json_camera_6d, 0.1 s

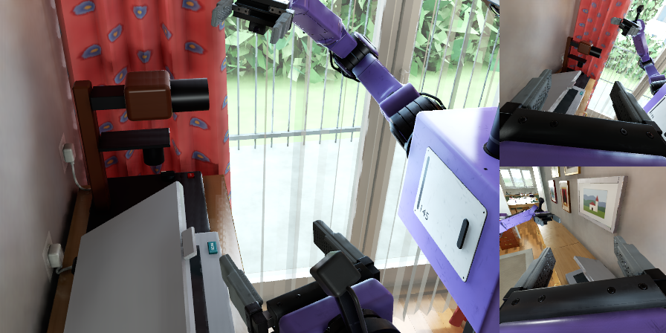R -6 -236 854, -31 56 -77, -94 -31 15, 94. L 28 88 512, -42 -42 81, 90 -29 31, 94. Camera 770, 1 -85 -53
{"right": {"position": [-0.006, -0.236, 0.854], "rotation": [0.157, -0.767, -0.622, -0.937, -0.315, 0.152], "gripper": 0.094}, "left": {"position": [0.028, 0.088, 0.512], "rotation": [-0.100, -0.859, -0.503, 0.904, -0.289, 0.315], "gripper": 0.094}}

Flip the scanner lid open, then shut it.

{"right": {"position": [-0.009, -0.223, 0.851], "rotation": [0.117, -0.752, -0.649, -0.929, -0.313, 0.196], "gripper": 0.094}, "left": {"position": [0.028, 0.088, 0.512], "rotation": [-0.100, -0.859, -0.503, 0.904, -0.290, 0.314], "gripper": 0.094}}
